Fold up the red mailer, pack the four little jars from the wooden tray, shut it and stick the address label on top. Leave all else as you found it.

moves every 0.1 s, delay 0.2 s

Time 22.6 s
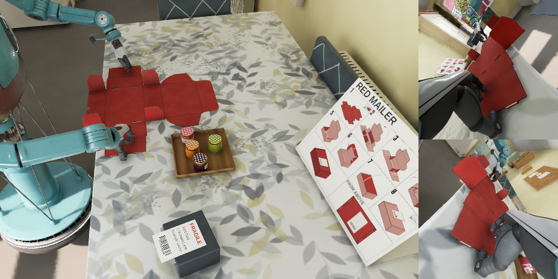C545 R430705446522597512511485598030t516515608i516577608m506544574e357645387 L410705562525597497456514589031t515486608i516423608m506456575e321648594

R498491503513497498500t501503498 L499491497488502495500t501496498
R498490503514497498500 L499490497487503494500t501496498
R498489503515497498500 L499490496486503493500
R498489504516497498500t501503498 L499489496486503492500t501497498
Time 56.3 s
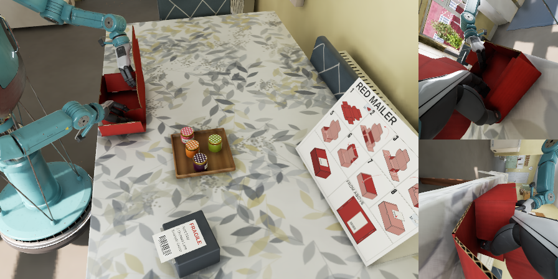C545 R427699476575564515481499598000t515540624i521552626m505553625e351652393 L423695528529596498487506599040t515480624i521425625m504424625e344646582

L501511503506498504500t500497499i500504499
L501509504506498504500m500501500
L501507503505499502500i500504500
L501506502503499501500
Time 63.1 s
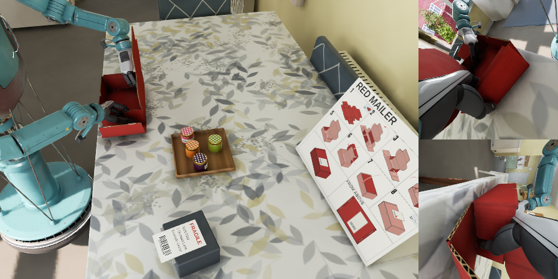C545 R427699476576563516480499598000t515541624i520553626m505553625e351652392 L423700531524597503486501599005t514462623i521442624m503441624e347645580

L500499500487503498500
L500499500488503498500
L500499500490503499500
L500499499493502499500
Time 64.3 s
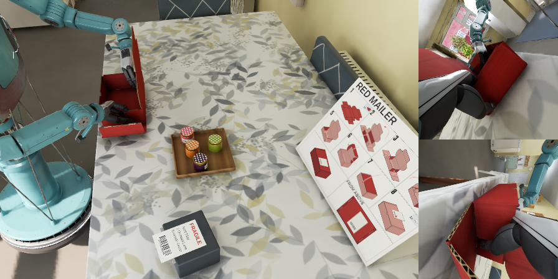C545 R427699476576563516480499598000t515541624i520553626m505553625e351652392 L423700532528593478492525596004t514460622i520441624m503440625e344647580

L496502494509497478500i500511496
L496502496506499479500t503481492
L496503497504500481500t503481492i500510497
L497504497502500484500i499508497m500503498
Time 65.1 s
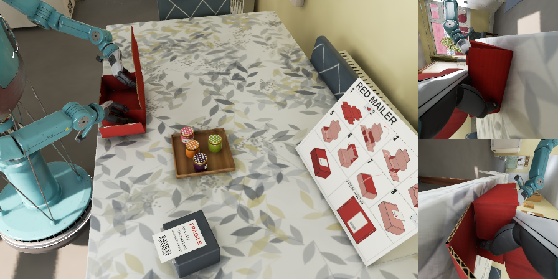C545 R427699476576563516480499598000t515541624i520553626m505553625e351652392 L423699531568573497493511599006t520464624i521443624m504442624e328652585

hold
Li499508497
hold
L496515500502503492500t497482493
L496516499502503490500
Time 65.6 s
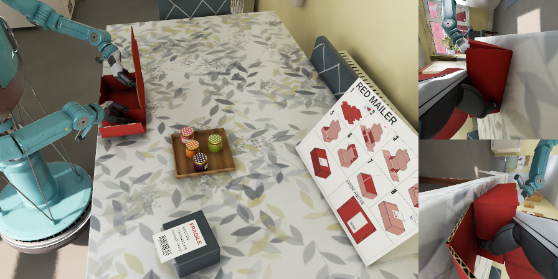C545 R427699476576563516481499598000t515541624i520553626m505553625e351652393 L423699530569572498492510599006t520464624i521443624m504442624e327653585

L495518499502503488500
L495519499501502489500
hold
R502502501500500500500 L502502501500500501500
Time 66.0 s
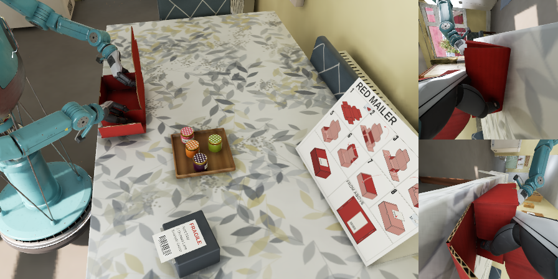C545 R426699476576563516481499598000t515541624i520553626m505553625e351652393 L424698530574567499495507600006t522464624i521443624m504443623e326653585

Lt495482493e500500500
Lt496483494i500510497m500504499
hold
Lt498482493
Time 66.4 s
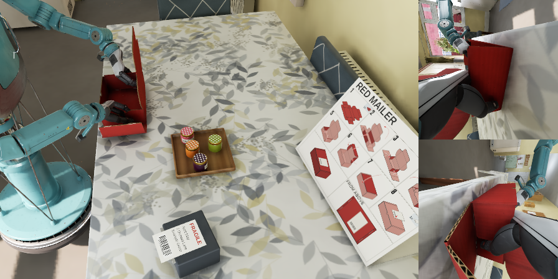C545 R427699476575564515481499598000t515541624i520553626m505553625e351653393 L425698531571571500494506600005t520463623i521443624m504442623e328653585

R501504500499500501500 L500504500500501497500
R501506499498502505500 L500507500498501500500
R502508498497504511500t502519492i499486493m500495497 L501509500496501505500
R504508498496503519500 L502509500497501514500
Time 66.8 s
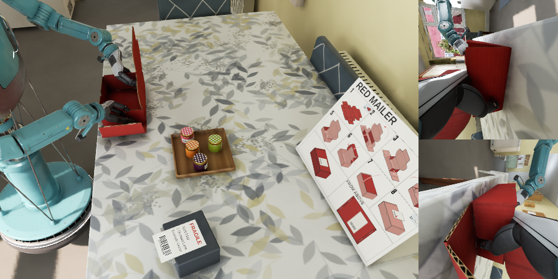C545 R427699476575565515481499598000t515541624i520553626m505553625e351652393 L425698531573569499495507600005t521463624i521443624m504443624e327653585

R505506497495501526500i500486494 L503507500499500521500t500482493i499507497
R506506496495500529500t504518493m500495498 L504506500501498523500
R506506497495500529500 L504505499502497521500
R505507498495499526500 L503506499502498518500t503484494i500508497
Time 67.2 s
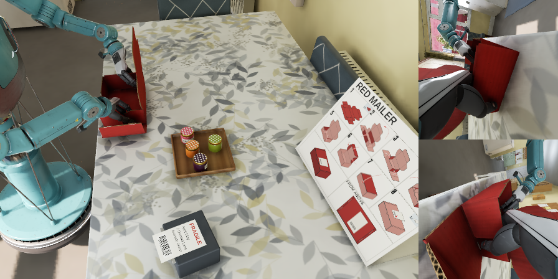C545 R427699475554584509485499599000t514541623i520554626m505553624e358650395 L425699531556583497492509599004t517462623i521443624m504443624e333650584

R503507499496499521500t502512496i498490496m500496499 L503507499502499514500
R501507499497500512500t500504499i499497499m500499500 L502507499502499508500t504484494
R499506499t499500500i500501500m500501500 L501508500
R498500499t500499500i501502500m500501500 L500508500
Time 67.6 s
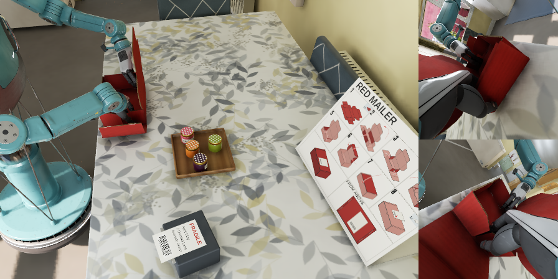C545 R428700475525597504485500599000t515541624i522553626m504553625e370645402 L425699531537593500488505599004t517462623i521443624m504443624e342647582

R497490499t500499500i500502500m500502500 Lt505483494i499508497
R495475499t501498500i500502500m500502500
R494464497t500499499m500502499
R493459493t501492500i500509500m500508500
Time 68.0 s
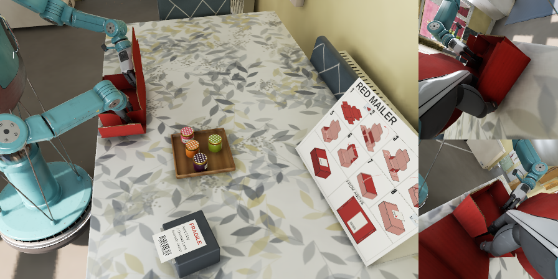C545 R427697474523597503485501599002t514538624i522556626m504555625e371645402 L425699531536593501487504599004t518462623i521443624m504443624e343647581

R493459489502500501500t501486500i500513499m500513500 Lt506483493
R496464483506503500500t501482501i499517500m500518501
R500473478511507500500t500480501i499518500m500519501
R505485473518511499500t500481500i499518500m500518500
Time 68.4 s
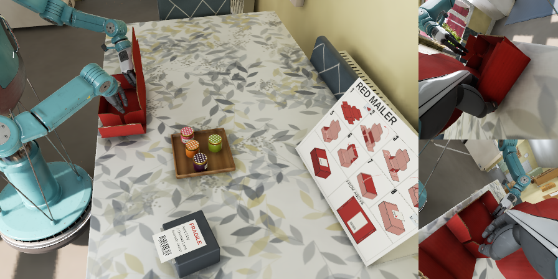C545 R424679471523597505485498599021t515529624i522565625m504565625e371640395 L425699531536593501487504599004t518462623i521443624m504443624e343647581

R510494471524515499500m500512500
R513500469527517498500 Lt507484493
R514503469529518498500e457517489
R514504468529519498500e457524502
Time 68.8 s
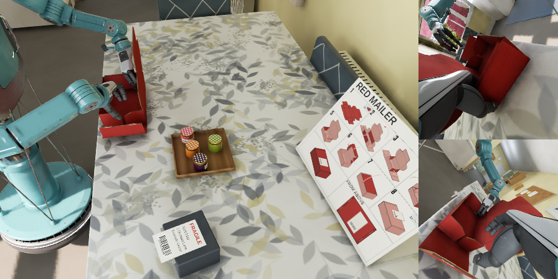C545 R426673460528592528503470595061t515509624i521585626m504585625e361639382 L425699531536593501487504599004t518462623i521443624m504443624e343647581

R513505469528518498500e461528513
R512509472524516498500
R510514477519513498500
R506519483511508499500
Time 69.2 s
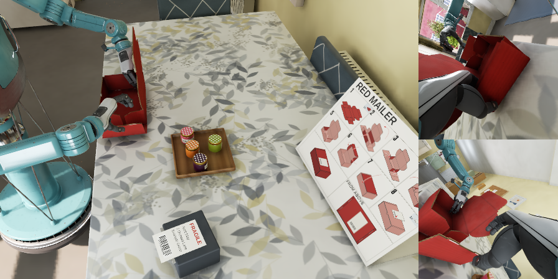C545 R432673448541574554523435572064t515507624i521586625m504586625e344648382 L426699531536593500487504599004t519462623i521443624m504443624e343646581

R503523488505504499500
R503524491
R502523493
R502517494
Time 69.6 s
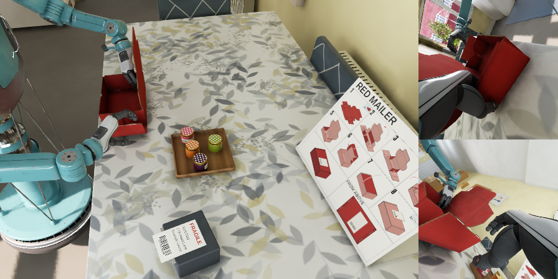C545 R434681441548564560529424558064t515507624i521586625m504586625e338655390 L426699531536593501487504599004t519462623i521443624m504443624e343646581

R501511496
hold
hold
R501502500
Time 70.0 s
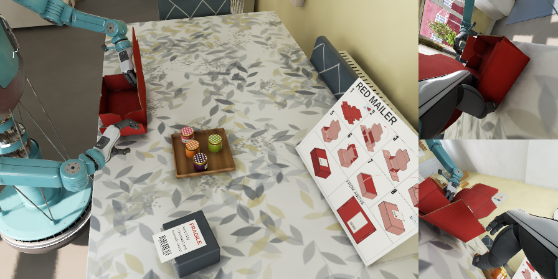C545 R435687439548564560529424559064t515507624i521586625m504586625e340657394 L426699531536593501487504599004t519462623i521443624m504443624e343646581

R501509500499500501500
R502515500499500502500
R502518500499500502500
R501517501
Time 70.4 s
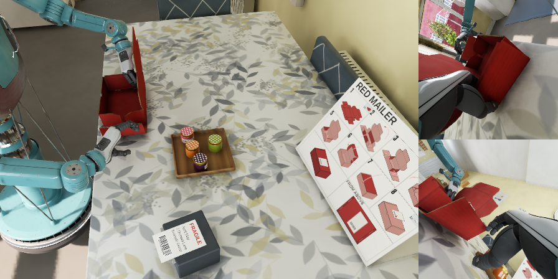C545 R435689439548565559529425559064t515507624i521586625m504586625e340657394 L426699531536593501487504599004t519462623i521443624m504443624e343646581

R499511508501500500500
R497504517504500498500
R496500522505500497500e496506511
R495500522505500497500
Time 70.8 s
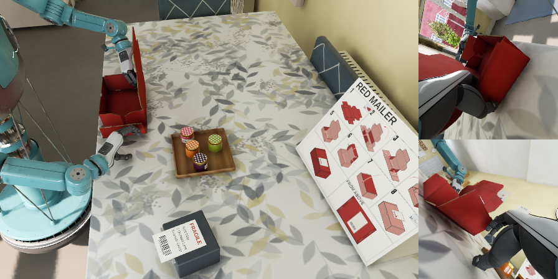C545 R435695441547565560530425559064t515507624i521586625m504586625e342658397 L426699531536593501487504599004t519462623i521443624m504443624e343646581

R495501522505500496500
R495501523505499496500
R496501522504499498500i501501500
R497500520503499499500
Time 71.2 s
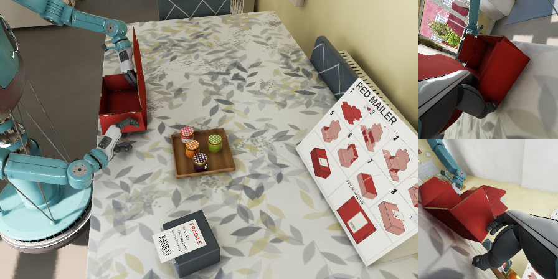C545 R433694451551557565525419552064t515507624i520586625m504586625e340661403 L426699531536593501487504599004t519462623i521443624m504443624e343646581

R497497518502500499500
R497493515502500498500t500502500i501497500m500498500
R498490513t500505500i501498500m500499500
R499489512501499499500t500509500i500495500m500497500
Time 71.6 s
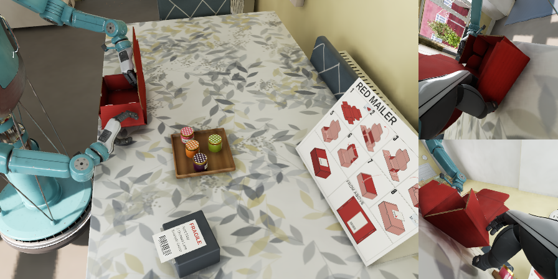C545 R431693459552553567523416549064t515507624i521587625m504586625e339663408 L426699531536593501487504599004t519462623i521443624m504443624e343646581

R499490512498496500500t501513500i500493500m500496500
R500490513494492501500t501512499i500492499m500495499
R501490515490486500500t500496500i501500500m500499500e522490483
R502491518486481498500t500493500i500502500e532486482
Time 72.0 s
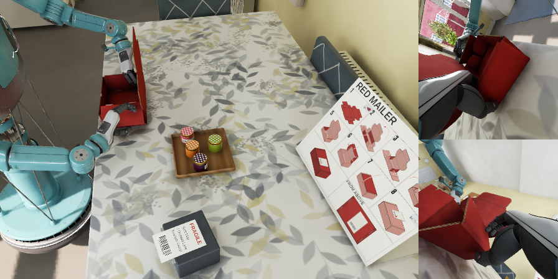C545 R430688464549553569520416551050t515516624i521581625m504582625e337663409 L426699531536593501487504599004t519462623i521443624m504443624e343646581

R502494519483479497500t500491501i500504501e537483486
R501496520481478495500t500495500
R502498519479479494500t500497500
R502500518478481494500
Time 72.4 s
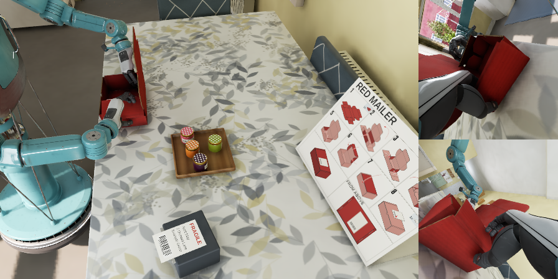C545 R430686472533567567501429571058t515510624i521583625m504582625e349658403 L426699530536593501487504599004t519462623i521443624m504443624e343647581

R501503515479485494500t500504500i500499500m500499500
R501504513479490495500t500510500i500496500m500498500
R501506510479498497500t501514499i500492499m500496499
R502507506479504497500t500508500i500495500m500498500
